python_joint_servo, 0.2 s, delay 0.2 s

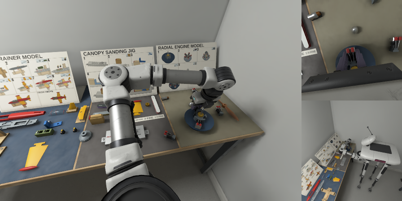R joints -11 107 85 114 90 92 -103, 603 -328 72, 31 -1 -95, 0 -100 1, 24. Torso joints 502. Base. Head -11 43. Camera 251 -16 497, 72 -15 -68, -20 -98 0
arm.servo_j([-0.194, 1.862, 1.478, 1.989, 1.572, 1.601, -1.804])
arm.gripper.move(0.024)
torso.move(0.502)
base.move(0.000, 0.000, 0.000)
head.move(-0.200, 0.749)

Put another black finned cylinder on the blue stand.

arm.servo_j([-0.192, 1.851, 1.497, 1.997, 1.590, 1.589, -1.813])
arm.gripper.move(0.000)
